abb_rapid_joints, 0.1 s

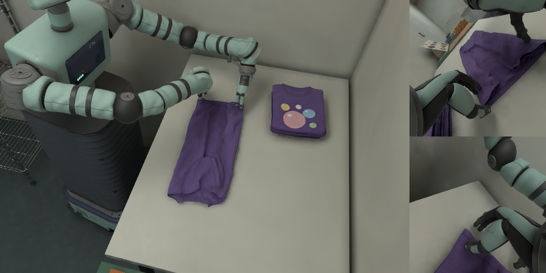R joints 95 3 -83 58 -82 57 121, 431 221 29, 0 0 -100, -27 96 0, 35, tips 12 15 104, 18 63 105, 3 64 105. L joints 50 40 -13 71 110 -106 -25, 578 260 30, 0 0 -100, -27 96 0, 36, tips 12 -15 104, 18 -64 105, 3 -64 105. Torso joints 223. Base. Camera 872 -654 1018, -27 55 -79, 90 44 0
T_ROB_R: MoveAbsJ [94.8,3.3,-83.3,57.7,-81.9,56.6,120.8], vmax, fine, tool0;
T_ROB_R: g_MoveTo 35.4;
T_ROB_R: Set_thumb [12.3,15.4,104.3];
T_ROB_R: Set_index [18.1,63.4,105.3];
T_ROB_R: Set_middle [3.0,63.5,105.4];
T_ROB_L: MoveAbsJ [49.7,40.4,-12.8,71.3,110.5,-106.1,-24.6], vmax, fine, tool0;
T_ROB_L: g_MoveTo 35.7;
T_ROB_L: Set_thumb [12.3,-15.3,104.1];
T_ROB_L: Set_index [18.0,-63.6,105.2];
T_ROB_L: Set_middle [3.3,-63.6,105.1];
Set_torso [222.7];
Set_base [0.0,0.0,0.0];

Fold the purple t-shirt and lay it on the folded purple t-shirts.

T_ROB_R: MoveAbsJ [94.2,2.8,-83.6,57.1,-82.0,56.1,120.4], vmax, fine, tool0;
T_ROB_R: g_MoveTo 35.6;
T_ROB_R: Set_thumb [12.4,15.5,104.3];
T_ROB_R: Set_index [18.1,63.1,105.2];
T_ROB_R: Set_middle [3.0,63.1,105.4];
T_ROB_L: MoveAbsJ [49.5,39.8,-12.9,70.7,109.4,-105.3,-25.7], vmax, fine, tool0;
T_ROB_L: g_MoveTo 36.0;
T_ROB_L: Set_thumb [12.5,-15.3,104.1];
T_ROB_L: Set_index [17.9,-62.9,105.2];
T_ROB_L: Set_middle [3.5,-63.5,105.1];
Set_base [-0.1,0.1,0.0];
